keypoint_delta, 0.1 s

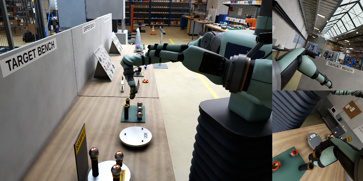R -15 506 1132, -1 100 0, 18 1 -98, 19, tips 13 24 104, 20 54 105, 6 55 105. L 74 103 421, -46 23 86, 85 37 36, 81, tips 13 10 103, 18 -89 104, 3 -89 105. Base. Camera 672, 1 39 92, 100 -2 0

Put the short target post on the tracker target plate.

R512490466494499479509499517t501511497i499495499m500494498 L500500500500500499500500500 B500500500
